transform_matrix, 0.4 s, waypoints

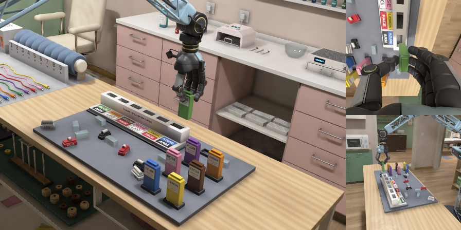R 899 118 1065, 4 1 -100, 92 39 4, 19, tips 0 -21 175, 30 20 178, 0 21 178, -30 20 178. Camera 172 -1129 1692, 43 79 -44, 89 -44 8
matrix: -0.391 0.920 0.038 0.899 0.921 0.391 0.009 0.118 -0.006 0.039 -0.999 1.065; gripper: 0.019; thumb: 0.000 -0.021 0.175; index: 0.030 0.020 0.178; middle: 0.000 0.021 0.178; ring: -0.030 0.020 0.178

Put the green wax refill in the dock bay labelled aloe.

matrix: -0.390 0.920 0.041 0.840 0.921 0.389 0.017 0.251 0.000 0.045 -0.999 1.086; gripper: 0.004; thumb: 0.000 -0.008 0.171; index: 0.030 0.014 0.176; middle: 0.000 0.012 0.175; ring: -0.030 0.014 0.176
